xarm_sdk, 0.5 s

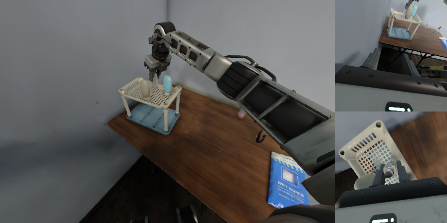R 648 -50 244, 33 21 -92, 53 -85 -1, 29. L 324 447 262, 62 -69 -38, -74 -67 0, 60. Base. Head -11 43. Camera 121 -16 505, 71 -14 -69, -19 -98 0
right.set_servo_cartesian([647.6, -49.5, 244.2, -179.6, -23.0, 32.2])
right.set_gripper_position(224)
left.set_servo_cartesian([324.1, 446.6, 261.5, 179.4, -67.6, -47.2])
left.set_gripper_position(462)
base.move(0.0, 0.0, 0.0)
head.move(-10.9, 43.5)

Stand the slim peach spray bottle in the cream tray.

right.set_servo_cartesian([648.0, -49.4, 229.0, -179.6, -23.0, 32.1])
right.set_gripper_position(207)
left.set_servo_cartesian([324.0, 446.6, 261.5, 179.4, -67.6, -47.2])
head.move(-10.8, 43.5)
